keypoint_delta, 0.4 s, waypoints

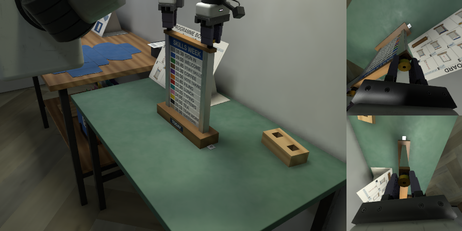R 113 250 891, -1 100 0, -71 0 -70, 25. L -11 250 1092, 0 100 0, 26 0 96, 27. Camera 1337, 0 50 87, 100 -1 0

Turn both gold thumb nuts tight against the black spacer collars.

R500499501498500492504499503 L500500500499499491500499509
